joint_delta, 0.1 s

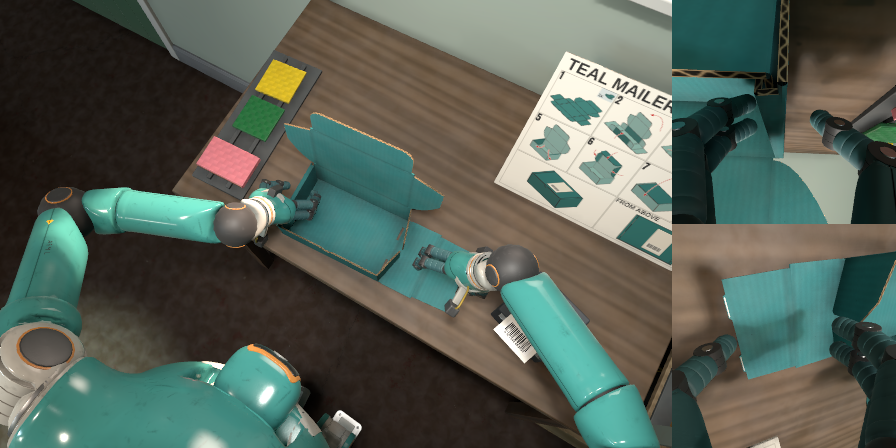R joints 82 60 -85 97 102 -56 -43, 470 -146 71, 0 35 -94, -1 94 35, 80, tips 0 -50 145, 12 48 147, -12 48 147. L joints 44 53 -53 122 -157 81 162, 479 190 51, 62 1 -78, -2 100 0, 45, tips 0 31 145, 12 -31 146, -12 -31 147. Torso joints 484. Base. Camera 228 -149 1042, 22 23 -95, 51 -85 -8

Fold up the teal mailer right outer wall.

R499499500499500500500501t500500500i500500500m500500500 L509514522550528546505505t500503500i500498500m500498500 B500500500
